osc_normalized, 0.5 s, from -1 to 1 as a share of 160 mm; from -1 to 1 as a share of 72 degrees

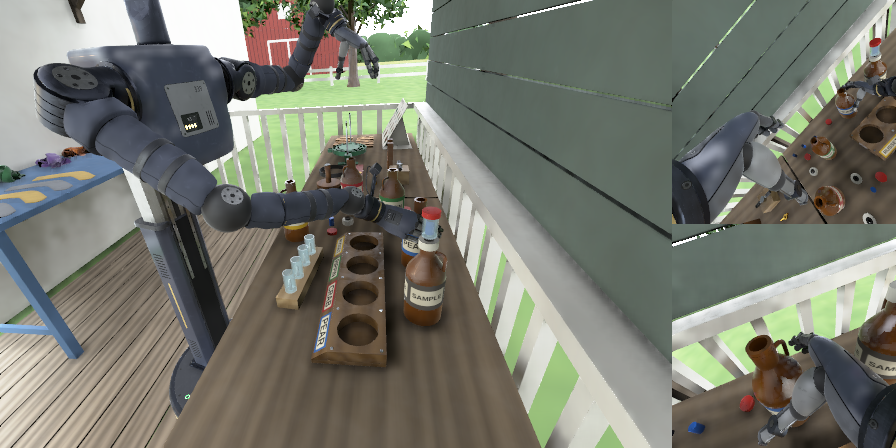R 636 196 141, 24 74 -63, 95 -31 0, 96, tips 15 -26 115, 21 119 116, 4 119 118, -13 120 114, -28 118 92. L 382 425 518, 0 0 -100, -100 0 0, 96, tips 15 12 123, 21 -106 124, 4 -106 125, -13 -107 122, -28 -104 102. Base. Camera 753 -597 583, -37 80 -48, 92 39 -6

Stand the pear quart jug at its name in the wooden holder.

[0.021, 0.063, -0.105, 0.000, 0.000, 0.000, -1.00, 0.000, 0.022, 0.009, -0.001, -0.026, 0.011, 0.000, -0.015, 0.007, 0.000, -0.008, 0.007, -0.001, -0.024, 0.025, 0.000, 0.000, 0.000, 0.000, 0.000, 0.000, -1.00, 0.000, 0.000, 0.000, 0.000, 0.000, 0.000, 0.000, 0.000, 0.000, 0.000, 0.000, 0.000, 0.000, 0.000, 0.000, 0.000, 0.000, 0.000]
